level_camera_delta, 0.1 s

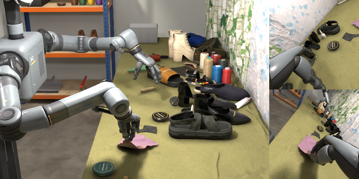R -40 724 1319, 0 100 0, 43 0 90, 0, tips 18 45 122, 25 60 124, 6 56 124, -14 43 56. L 45 662 1798, -1 100 0, -92 -1 40, 96, tips 17 13 122, 29 -106 123, 6 -107 125, -13 -40 66. Camera 1538, -1 37 93, 100 2 0

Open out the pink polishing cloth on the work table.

R490527469500501500500t502525487i499487495m500487493r500500500 L500500500t500500500i500501500m500500500r500500500
